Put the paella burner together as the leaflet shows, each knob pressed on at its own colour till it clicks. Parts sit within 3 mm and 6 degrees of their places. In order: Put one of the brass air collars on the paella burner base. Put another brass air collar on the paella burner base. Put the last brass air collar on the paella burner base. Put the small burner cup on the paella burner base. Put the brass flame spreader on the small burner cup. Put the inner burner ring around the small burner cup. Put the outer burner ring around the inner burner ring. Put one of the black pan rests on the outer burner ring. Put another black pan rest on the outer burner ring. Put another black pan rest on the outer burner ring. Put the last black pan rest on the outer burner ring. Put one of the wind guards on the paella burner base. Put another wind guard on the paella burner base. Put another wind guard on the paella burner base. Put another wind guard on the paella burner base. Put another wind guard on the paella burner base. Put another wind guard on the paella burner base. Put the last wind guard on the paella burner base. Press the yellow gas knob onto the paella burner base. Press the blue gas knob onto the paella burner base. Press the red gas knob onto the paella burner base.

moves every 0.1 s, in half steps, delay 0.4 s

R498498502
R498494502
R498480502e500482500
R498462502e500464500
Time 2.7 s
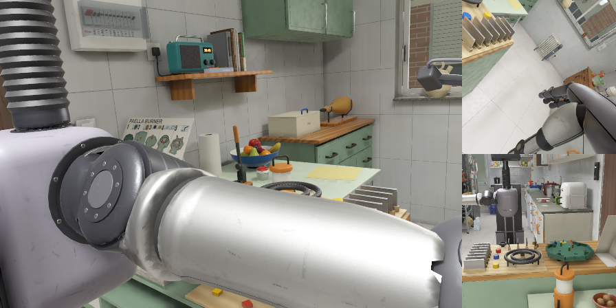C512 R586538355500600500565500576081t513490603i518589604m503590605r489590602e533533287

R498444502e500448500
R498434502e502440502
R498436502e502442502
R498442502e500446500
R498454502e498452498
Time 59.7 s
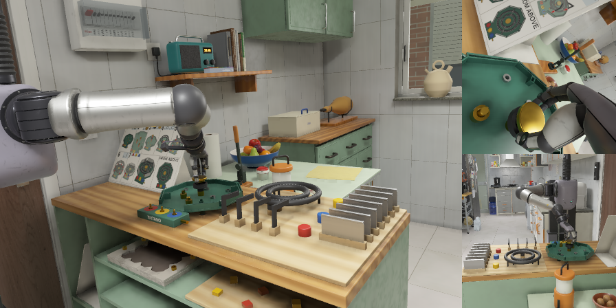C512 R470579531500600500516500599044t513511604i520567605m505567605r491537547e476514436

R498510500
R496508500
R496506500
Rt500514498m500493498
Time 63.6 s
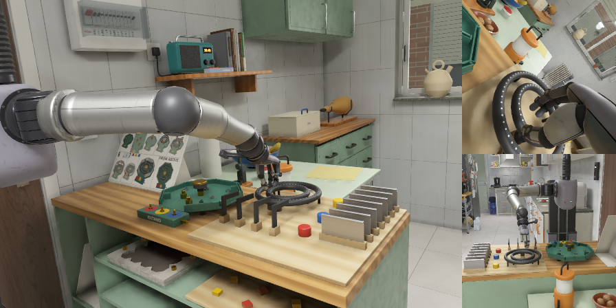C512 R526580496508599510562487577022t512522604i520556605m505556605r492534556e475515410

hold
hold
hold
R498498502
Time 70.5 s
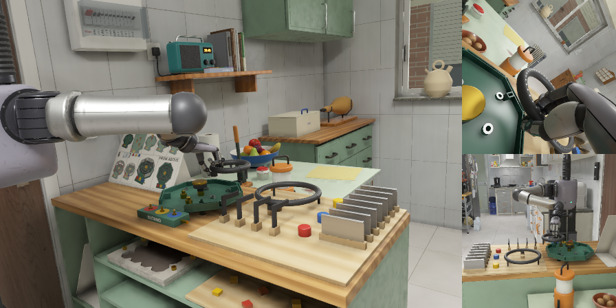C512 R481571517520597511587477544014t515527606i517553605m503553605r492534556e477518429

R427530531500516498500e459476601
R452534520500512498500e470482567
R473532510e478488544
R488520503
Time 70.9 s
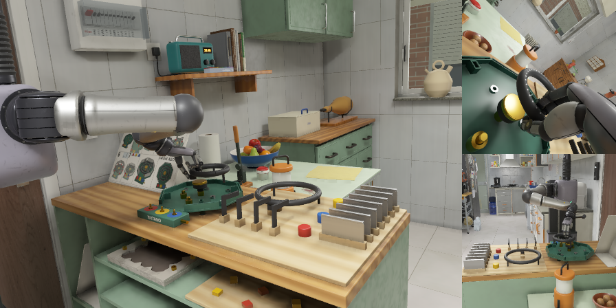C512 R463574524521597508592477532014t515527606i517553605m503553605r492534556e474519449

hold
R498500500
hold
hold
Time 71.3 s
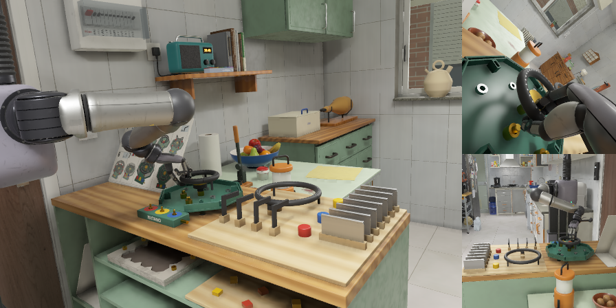C512 R455580528522597507594477526014t515527606i517553605m503553605r492534556e468516462

hold
hold
hold
hold
R498500498
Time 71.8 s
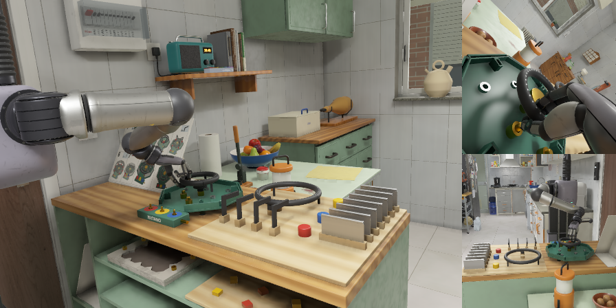C512 R455581528522597507594477526014t515527606i517553605m503553605r492534556e467516463

R498506500e500492502
R498510500502498498500e495486510
R498508500e493486511
R498504500
R496500500500500498500
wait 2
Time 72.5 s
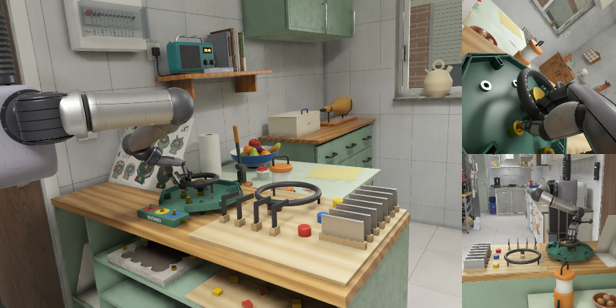C512 R456582528522597507594477526014t515527606i517553605m503553605r492534556e467515464

hold
hold
hold
R498500500
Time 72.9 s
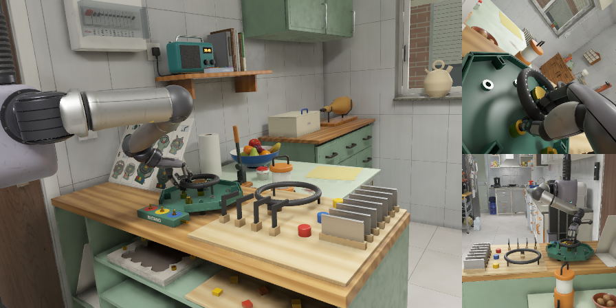C512 R455583528523597508594476526014t515527606i517553605m503553605r492534556e466514465

R498504500
R498508500
R498510500
R498512500
R496512500
R496510500
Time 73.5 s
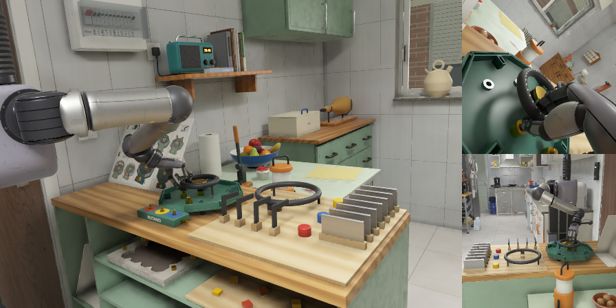C512 R456584528523597508594476526014t515527606i517553605m503553605r492534556e466515465

hold
hold
R498502500t499509498i500500501m500501500
Rt500503499i500500501m501500500
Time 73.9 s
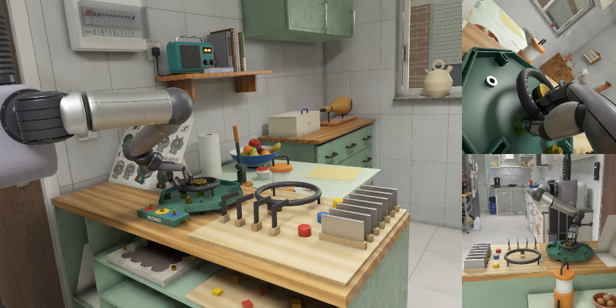C512 R456587528523597507594476526014t515527606i517553605m503553605r492534556e466516465

R498500500t500499500i500500499m500501500
Rt500497500i500500499m500501500
Rt500496500i500502499m499502500
Rt500495500i499504500m499504500
Rt498493499i501506500m501506500
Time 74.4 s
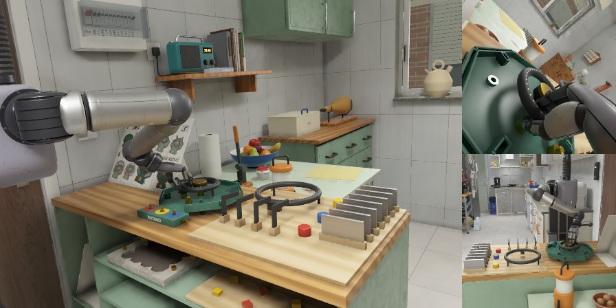C512 R455587528523597508593476526015t516527605i517555606m503555606r492534556e466516466

Rt498496499i502503500m501507499
Rt497498499i502500500
Rm502504500
Ri501499500m502503501
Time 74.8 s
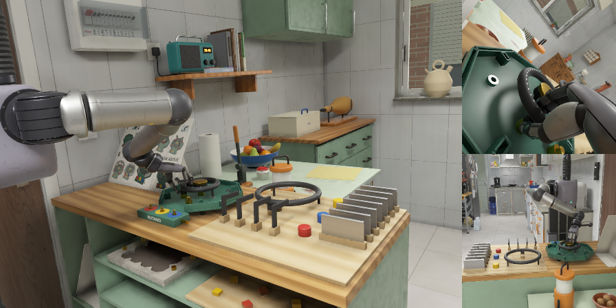C512 R455587528523597508593476526022t516522606i517558605m502557605r492534556e466516466

Rm503503501
R500494502
R500480502
R500462500t500501500m501501500
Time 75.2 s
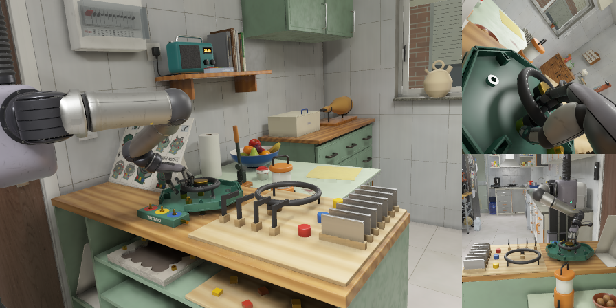C512 R455587528523597508593475526028t513519604i519559605m504562605r492534556e466516466

R498434500
R498416498e507458485
R498416500m499497500e508458483
R498432500m498495500e505470486
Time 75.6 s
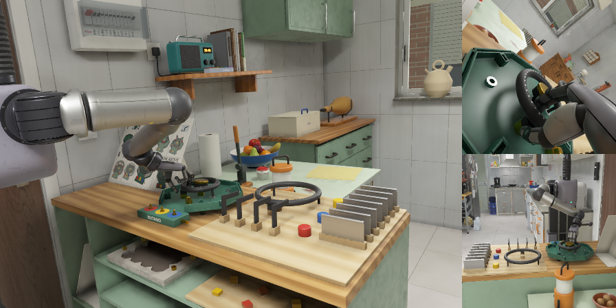C512 R455585528523597508593475526029t513519604i520559605m506563605r492534556e466516466

R498458500
hold
hold
hold
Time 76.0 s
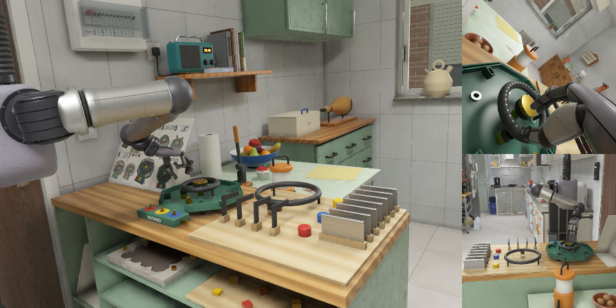C512 R456573528523597508593475526027t513520604i520559605m506562605r492534556e467509463

hold
B502496500
B506486500
B512472500
B518459500
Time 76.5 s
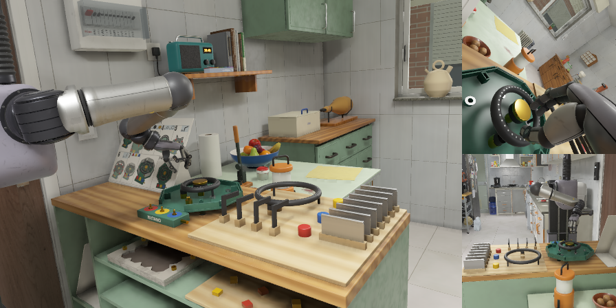C512 R456569528523597508593476526026t513520604i520559605m505558605r492534556e467507462

B522452500
B522451500
B520455500
B515465500
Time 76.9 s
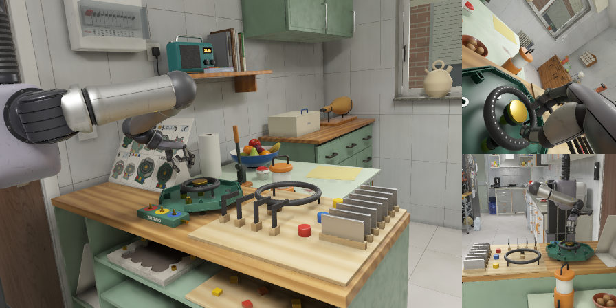C512 R460569526524597508593475526026t513520604i520559605m505558605r492534556e474507460

B509479500
hold
hold
hold
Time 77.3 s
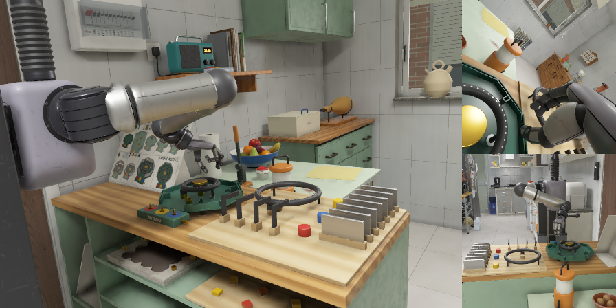C512 R484569519523597508593476526026t513520604i520559605m505558605r492534556e495507454

hold
hold
hold
hold
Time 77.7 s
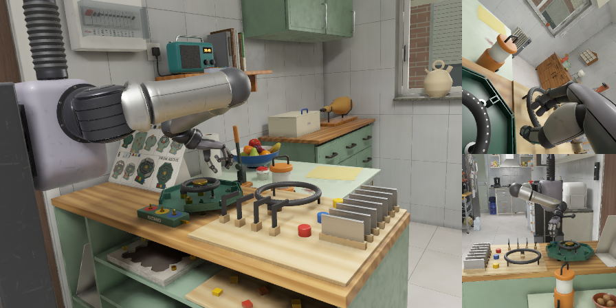C512 R489569518523597508593476526026t513520604i520559605m505558605r492534556e501507453

hold
R500498496500490502500
R507498493498476504500
R515498487497458506500
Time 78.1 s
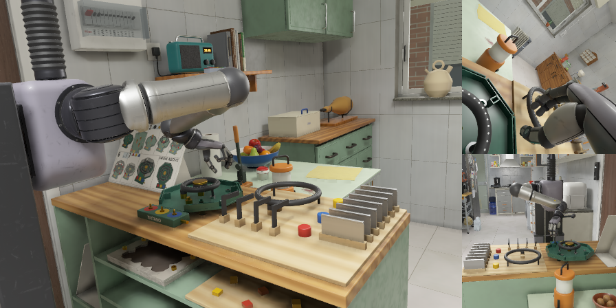C512 R489569518523597508593476526026t513520604i520559605m505558605r492534556e501507452

R518498482495444508500
R520498478495434510500
R520498478493430509500e530494390
R522498480493432509500
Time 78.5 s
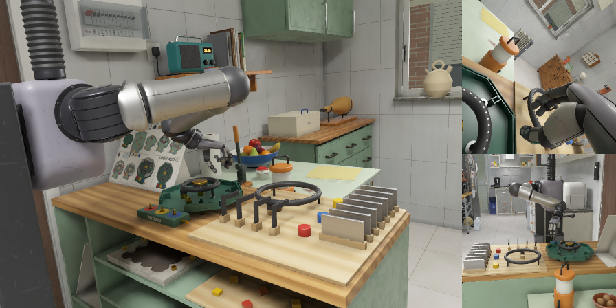C512 R489569517522597508592477531026t513520604i520559605m505558605r492534556e502506450

R520498482493434507500
R518498484491440507500
R515498485491444505500
R515498487491448505500
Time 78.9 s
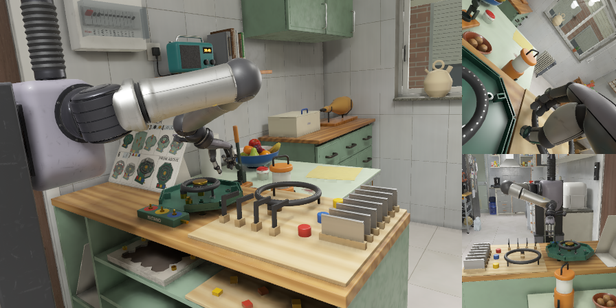C512 R493569514513598511577482562026t513520604i520559605m505558605r492534556e507503435

R513498487494452503500
R513498489494458503500
R511498489494462501500
R511498491494464501500
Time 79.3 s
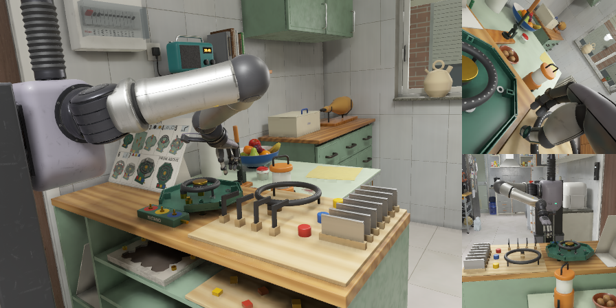C512 R496569511505599510550489586026t513520604i520559605m505558605r492534556e509503421

R509498493494466501500
R509496495496468502500
R509496495496470500500
R507498493496472500500
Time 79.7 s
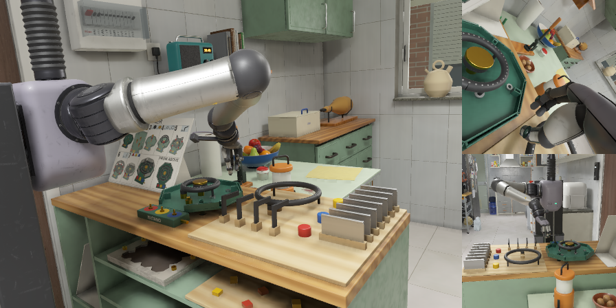C512 R498569509501600506526494596026t513520604i520559605m505558605r492534556e509501415

R507500493496472500500
R507498493496470500500
R509498493494470499500
R509498493494468497500
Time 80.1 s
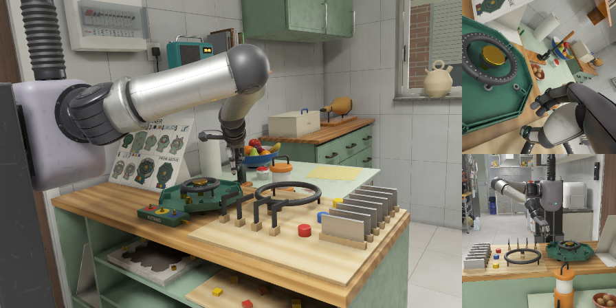C512 R500569508499600503508497600026t513520604i520559605m505558605r492534556e508499414

R507500491494466497500
R509500491494462497500
R511500489492460497500
R511498489492456497500
